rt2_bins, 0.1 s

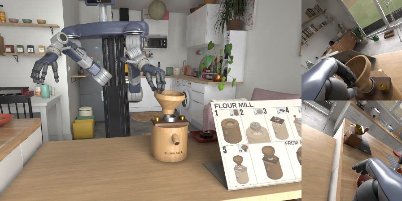R 442 -154 326, 5 0 -100, 100 1 5, 96, tips 15 -12 123, 21 106 124, 4 106 125, -13 107 122, -28 104 102. L 403 362 285, 14 25 -96, -48 -83 -29, 2, tips 16 -38 125, 24 -55 126, 7 -55 125, -10 -43 56, -22 -42 51. Base. Camera 1319 508 401, -97 -19 -17, -19 98 0

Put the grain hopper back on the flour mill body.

0 128 128 128 128 128 128 0 128 128 128 128 128 128 128 128 128 128 128 128 128 128 128 128 129 128 128 128 128 255 128 128 128 128 128 128 128 128 128 128 128 128 128 128 128 128 128 128
